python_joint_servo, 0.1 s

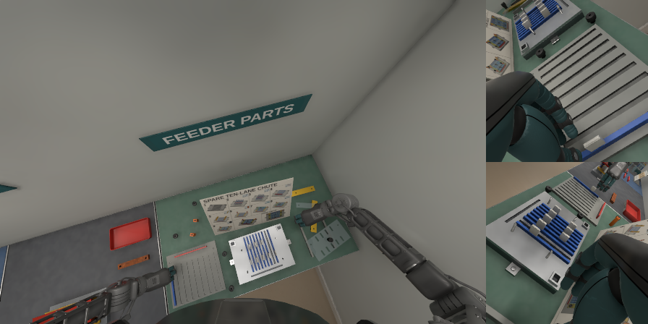R joints -12 54 -28 98 -96 66 75, 251 -297 142, 0 0 -100, -38 93 0, 42, tips 15 19 124, 21 75 125, 4 76 125, -12 76 122. L joints -46 66 -39 96 -17 9 17, 3 352 65, -3 9 -100, -30 95 10, 12, tips 15 -33 125, 21 -60 125, 4 -61 126, -13 -61 122. Torso joints 734. Base. Head 0 69. Camera 216 0 992, 36 0 -93, 0 -100 0
right.servo_j([-0.202, 0.937, -0.497, 1.709, -1.683, 1.147, 1.315])
right.gripper.move(0.042)
right.move_thumb(0.015, 0.019, 0.124)
right.move_index(0.021, 0.075, 0.125)
right.move_middle(0.004, 0.076, 0.125)
right.move_ring(-0.012, 0.076, 0.122)
left.servo_j([-0.802, 1.145, -0.686, 1.677, -0.300, 0.156, 0.297])
left.gripper.move(0.012)
left.move_thumb(0.015, -0.033, 0.125)
left.move_index(0.021, -0.060, 0.125)
left.move_middle(0.004, -0.061, 0.126)
left.move_ring(-0.013, -0.061, 0.122)
torso.move(0.734)
base.move(0.000, 0.000, 0.000)
head.move(0.000, 1.201)

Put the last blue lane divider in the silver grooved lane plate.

right.move_thumb(0.015, 0.018, 0.124)
left.servo_j([-0.805, 1.133, -0.685, 1.668, -0.303, 0.158, 0.290])
left.gripper.move(0.013)
left.move_ring(-0.013, -0.061, 0.121)
head.move(0.002, 1.198)
